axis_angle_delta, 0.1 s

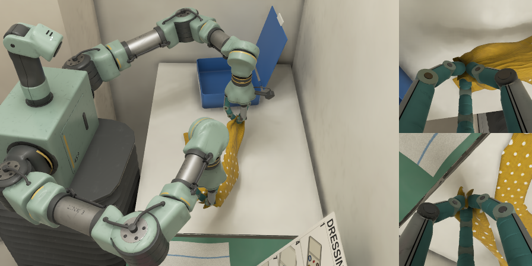R 476 -84 134, 0 0 -100, -40 92 0, 2, tips 0 -7 148, 9 6 148, -7 5 149. L 527 247 131, 0 0 -100, 41 -91 0, 3, tips 0 9 147, 8 -4 147, -9 -5 148. Base. Camera 567 -754 1049, -12 70 -70, 99 16 0

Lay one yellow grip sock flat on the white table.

right position: -1.2 0.2 -1.2; gripper: 3.7; thumb: 0.0 2.8 -1.9; index: -3.3 -2.0 -3.0; middle: 3.3 -2.0 -3.1
left position: -1.3 0.3 -1.2; gripper: 3.2; thumb: 0.0 -2.6 -1.7; index: -3.1 1.7 -2.7; middle: 3.4 2.0 -3.0
base: 0.0 0.0 0.0
